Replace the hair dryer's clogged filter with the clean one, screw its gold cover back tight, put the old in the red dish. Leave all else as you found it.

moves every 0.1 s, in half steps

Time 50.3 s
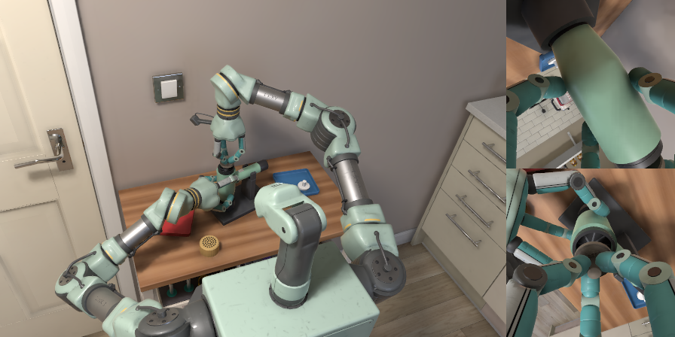C542 R495704488500600499564500577006t500492646i512507646m491505646e560661468 L496728485558537573422498563058t500546647i526483646m471483646e414733398

hold
R502498499 Lt500484497i492509497m505507498
Rt500509496i488492493m511494493 Lt500495499i498504499m501504499
Rt500508496m511495494 L501496498502500501500t500501500i501500500m499500500
Lt500502500i502499500m498500500
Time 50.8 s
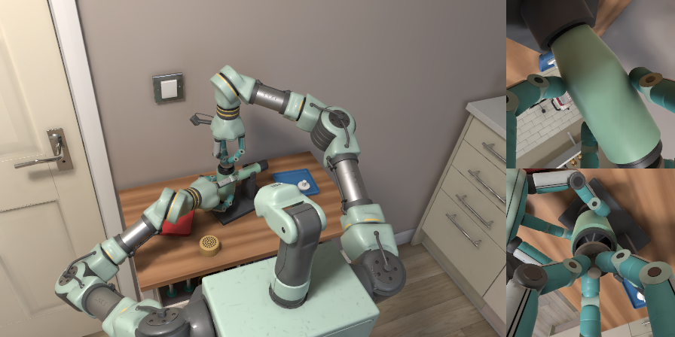C542 R495704488500600499564500577006t500491646i512507646m491505646e560661468 L496728485558537573422498563060t500547647i527482646m471482646e414733398

Ri489493493m510495494 Lt500503500i503499500m497499500
Lt500504500i504498500m496499500
L502498499501502502500t500511500i519491500m483491500
L501498496t500512500i520490500m481490500
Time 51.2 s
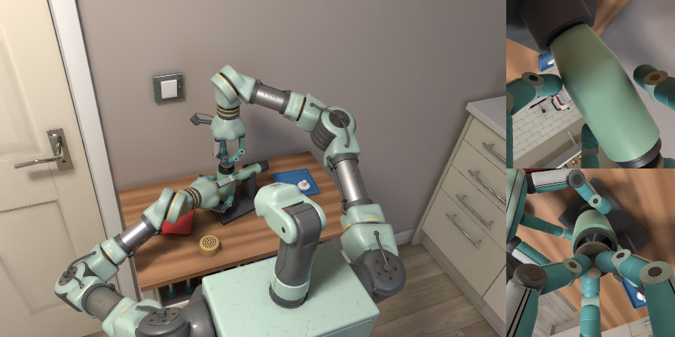C542 R495704488500600499564500577006t500491646i512507646m491505646e560661468 L496728485558536573423497563073t500553647i534479646m465479646e414733398

L496496491498498501500t500507500i516492500m486492500
L487496480491496502500t500500499
L474492466487492503500t500497500
R501496496 L461490452483490508500
